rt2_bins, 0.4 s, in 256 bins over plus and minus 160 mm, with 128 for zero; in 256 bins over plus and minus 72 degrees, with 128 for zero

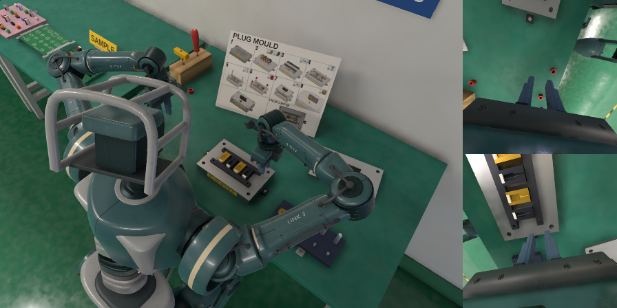R 405 -103 91, 0 1 -100, 100 4 0, 20. L 311 245 178, 2 -1 -100, -100 -1 -2, 24. Base. Camera -147 -395 944, 48 38 -79, 63 -77 2

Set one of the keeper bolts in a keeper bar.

0 115 78 147 127 129 149 209 128 128 128 128 128 128 200 128 128 128
